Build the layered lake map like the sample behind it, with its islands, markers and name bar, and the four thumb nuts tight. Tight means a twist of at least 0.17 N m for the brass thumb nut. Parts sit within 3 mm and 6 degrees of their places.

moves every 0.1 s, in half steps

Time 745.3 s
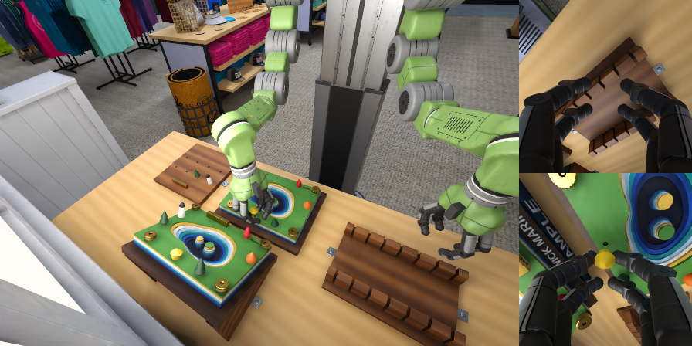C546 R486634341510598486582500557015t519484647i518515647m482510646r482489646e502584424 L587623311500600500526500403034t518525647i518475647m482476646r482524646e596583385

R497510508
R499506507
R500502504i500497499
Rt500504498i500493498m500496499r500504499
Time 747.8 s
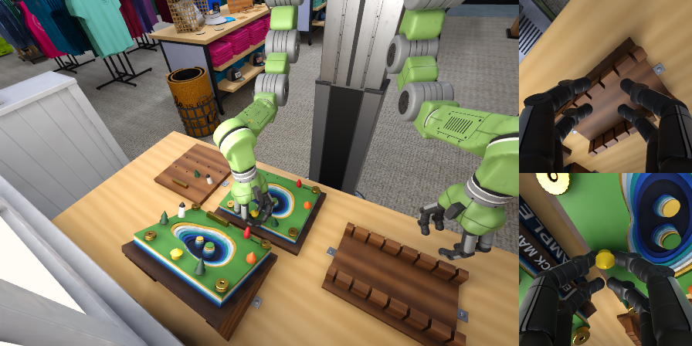C546 R485638342510598485582500557011t519486646i518513646m482508645r482491645e502586425 L587622311500600500526500403034t518525647i518475647m482476646r482524646e596583385

Rt500499500i500501500m500499500r500501500
R499502503t500495500i500506500m500508501r500493500
Rt500492500i500508500m500513501r500487501
Rm500513501
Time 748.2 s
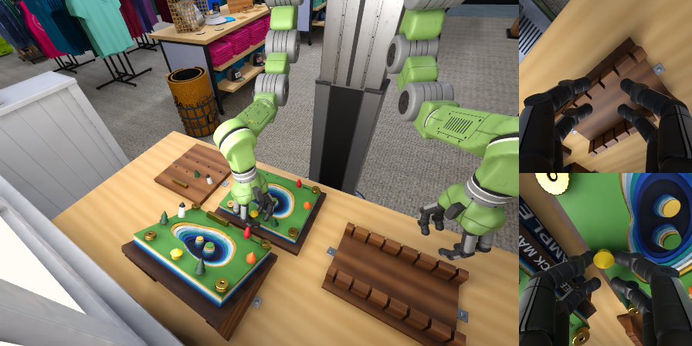C546 R485639342510599486582500557022t519480647i518517646m482516646r482483646e502586425 L587623311500600500526500403034t518525647i518475647m482476646r482524646e596583384

Ri500506501r500492501
hold
hold
hold
R499500503
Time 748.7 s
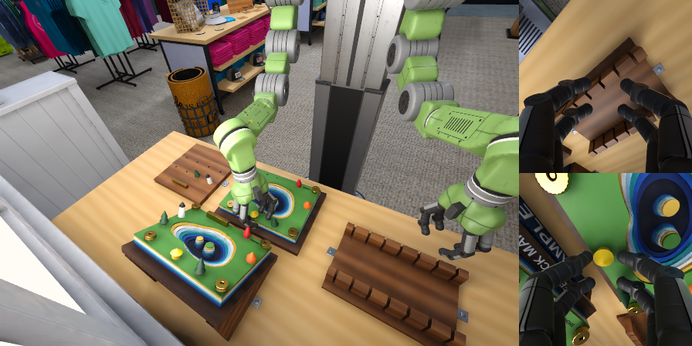C546 R485639342510598486582500557028t519478647i518522646m482522646r482478646e502585425 L587622311500600500526500403034t518525647i518475647m482476646r482524646e596583384

R499494503m500501500r500499500
R497488503
R497478503
R499474503t500503500i500497500m500498500r500502500
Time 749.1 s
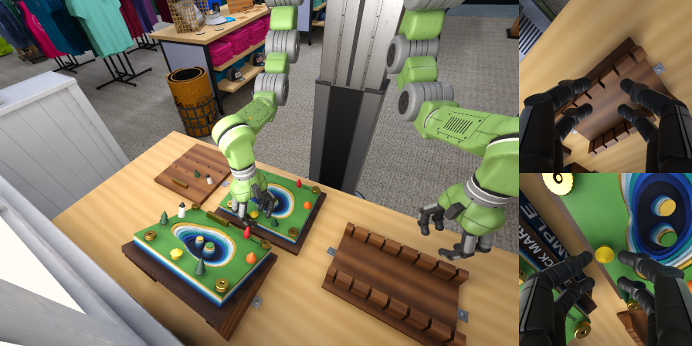C546 R485636342510598486582500557029t519478647i518522647m482522646r482478646e502585425 L587623311500600500526500403034t518525647i518475647m482476646r482524646e596583384

R501478502t500505500i500495500m500492500r500505500
R499486503t500505500i500495500m500491500r500504500
R499494503t500505500i500495500m500496500r500504500
R499500503t500505500i500495500m500496500r500504500
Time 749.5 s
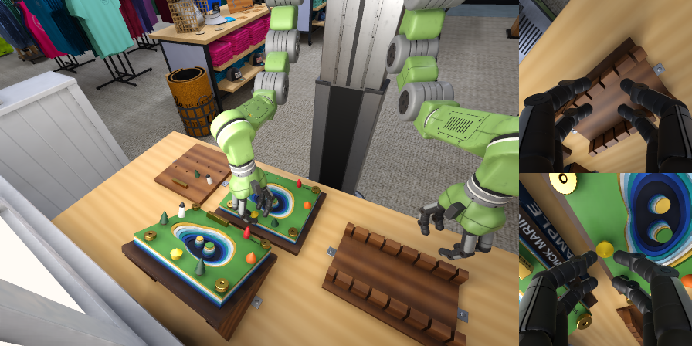C546 R485633342510598486582500557017t519484647i518517647m482515646r482482646e502584424 L587622311500600500526500403034t518525647i518475647m482476646r482524646e596583385

R499506503i500496500r500504500
R499510503t500501500i500499500m500500501r500502500
R499510503t500506498i500491497m500491497r500509497
R501510502t500501500i500499500m500499500r500502500
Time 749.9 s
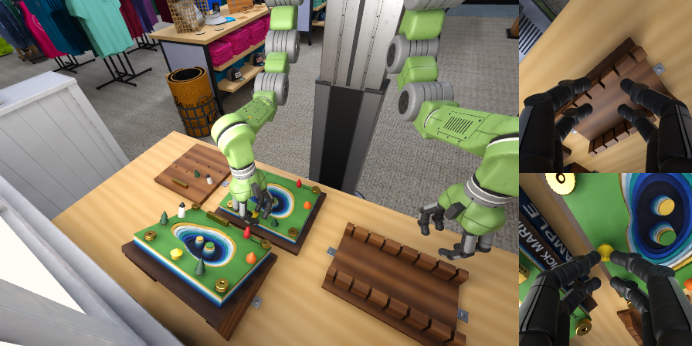C546 R485636342510598486582500557008t519489646i518513646m482511646r482488645e502585424 L587622311500600500526500403034t518525647i518475647m482476646r482524646e596583385

hold
Rt500498501
R499504503
hold
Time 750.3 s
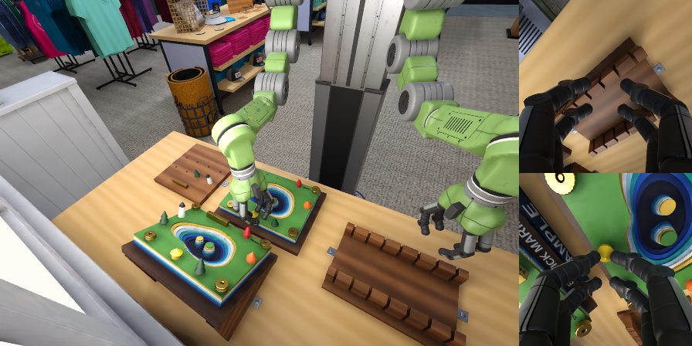C546 R485636342509599486582500557010t519487647i518513647m482512646r482487646e502585424 L587623311500600500526500403034t518525647i518475647m482476646r482524646e596583384

Rt500499500
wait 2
R501496502
R499488503t500497500i500503500m500504500r500496500
R500480504t500491500i500508500m500508500r500492500
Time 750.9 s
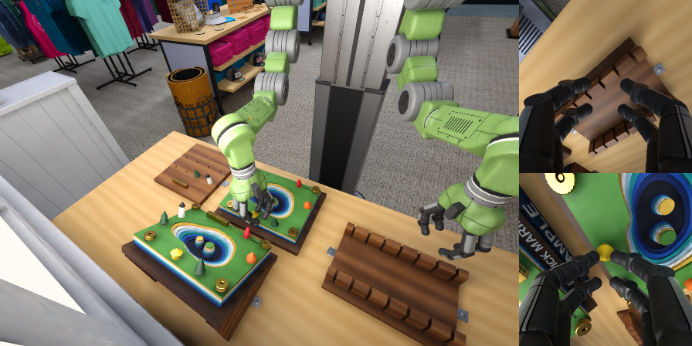C546 R485635342510599486582500557012t519486647i518514647m482513647r482487646e502584424 L587623311500600500526500403034t518525647i518475647m482476646r482524646e596583384

R495474509t500493500m500508500
R478480525500498500500i500505500
R454488544500496500500
R422496576500494500500
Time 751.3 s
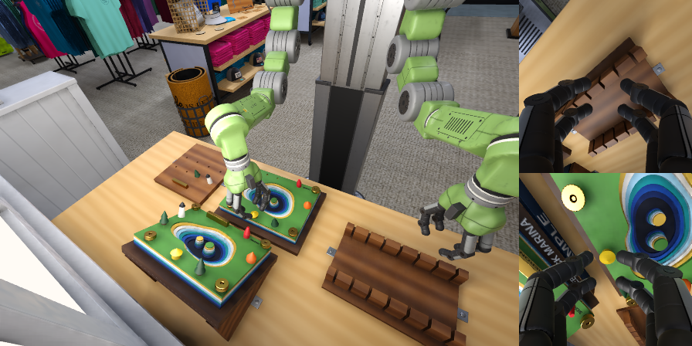C546 R480631347510598486581501558026t519479647i518521647m482521647r482480646e500585427 L587623311500600500526500403034t518525647i518475647m482476646r482524646e596583385

R398500600500492500500
R385500615500492500500
R379500617502492499500
R379500617502490499500
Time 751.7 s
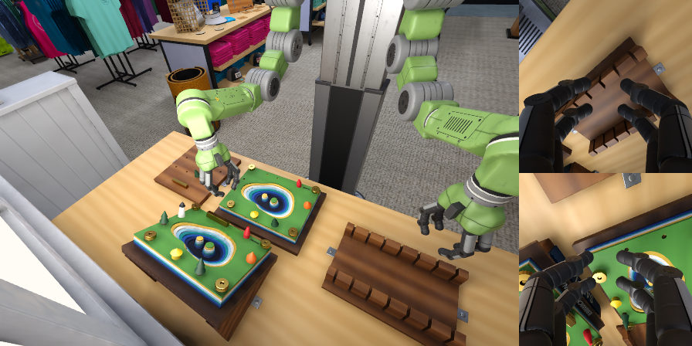C546 R457631369511598486578500563026t519479647i518521647m482521647r482479646e493587440 L587622311500600500526500403034t518525647i518475647m482476646r482524646e596583384

R381500616502490499500
R394502606503492501500
R410506588501494502500
R441516559501496502500
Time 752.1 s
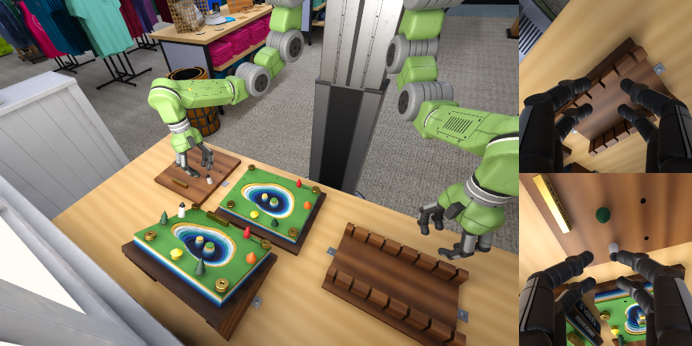C546 R434632391512598486574500567026t519479647i518521647m482521647r482479646e485585448 L587622311500600500526500403034t518525647i518475647m482476646r482524646e596583384

R470524531
R490526513
R498522505
hold
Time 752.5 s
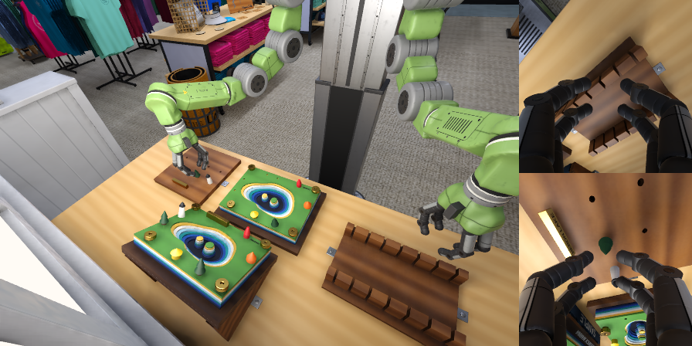C546 R430637395512598487573500568026t519479647i518521647m482521647r482479646e484587449 L587622311500600500526500403034t518525647i518475647m482476646r482524646e596583384

hold
R503498501
hold
hold
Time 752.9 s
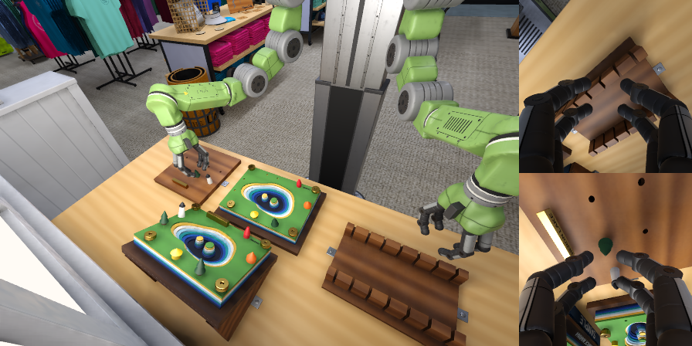C546 R430638395512598487574500568026t519479647i518521647m482521647r482479646e484587449 L587622311500600500526500403034t518525647i518475647m482476646r482524646e596583384

Re498482496
hold
R501500502
R501500502
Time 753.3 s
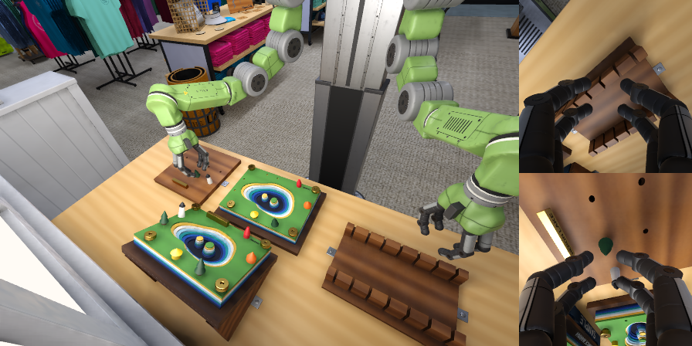C546 R430638395512598487574500568026t519479647i518521647m482521647r482479646e484586449 L587622311500600500526500403034t518525647i518475647m482476646r482524646e596583384

R501504502
R501512502
R501518502
R503522501
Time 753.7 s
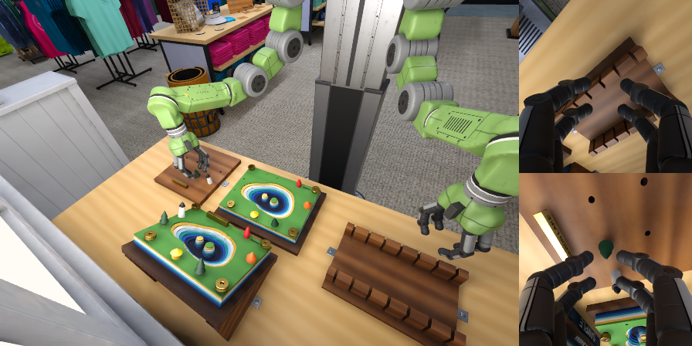C546 R430640395512598487573500568026t519479647i518521647m482521647r482479646e484587449 L587622311500600500526500403034t518525647i518475647m482476646r482524646e596583384

R503524501
R501520502t500505500i500495500m500495500r500504500
R501512502
Rt500505500i500495500m500495500r500504500
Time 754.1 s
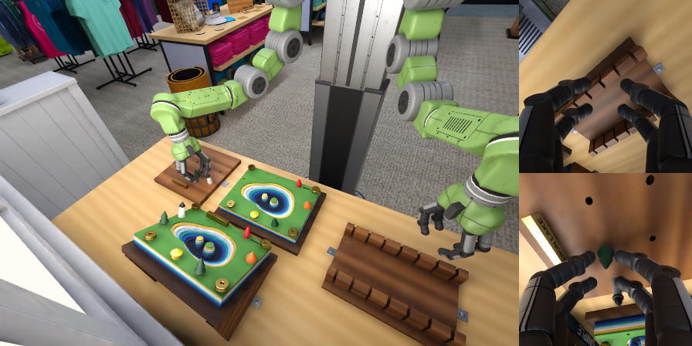C546 R430645395512598487574500568020t519482647i518518647m482518647r482482646e484588449 L587622311500600500526500403034t518525647i518475647m482476646r482524646e596583384

Rt500505500i500495500m500495500r500504500
Rt500501500i500499500m500499500r500502500
Rt500509497i500487495m500488495r500512496
Rt500517492i500475488m500476488r500523489
